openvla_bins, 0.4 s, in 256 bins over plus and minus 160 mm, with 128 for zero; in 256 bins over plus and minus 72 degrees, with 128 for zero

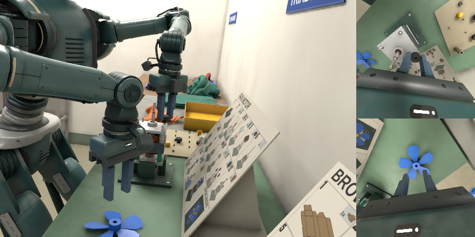R -124 146 642, -10 96 28, -60 16 -78, 36. L -38 -10 924, -11 96 26, 74 -10 66, 25. Base. Camera 421, 11 -96 -27

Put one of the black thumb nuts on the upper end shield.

128 128 128 128 128 128 84 128 129 128 121 196 147 0 128 128 128
